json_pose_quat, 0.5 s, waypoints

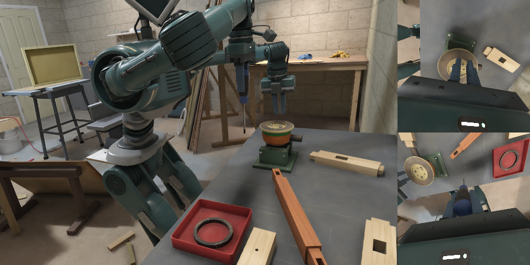R 358 -91 1080, 0 0 -100, -18 -98 0, 28. L 458 112 947, 7 7 -99, 99 -14 6, 14. Base. Camera 468 -843 1227, -31 89 -34, 95 29 -10
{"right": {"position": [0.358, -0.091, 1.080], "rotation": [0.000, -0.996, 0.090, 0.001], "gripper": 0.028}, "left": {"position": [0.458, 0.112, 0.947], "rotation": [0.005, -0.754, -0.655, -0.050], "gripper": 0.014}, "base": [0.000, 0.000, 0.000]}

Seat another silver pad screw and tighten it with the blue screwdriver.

{"right": {"position": [0.357, -0.090, 1.081], "rotation": [0.000, -1.000, 0.029, 0.001], "gripper": 0.000}, "left": {"position": [0.460, 0.066, 0.942], "rotation": [0.007, -0.624, -0.781, -0.017]}}
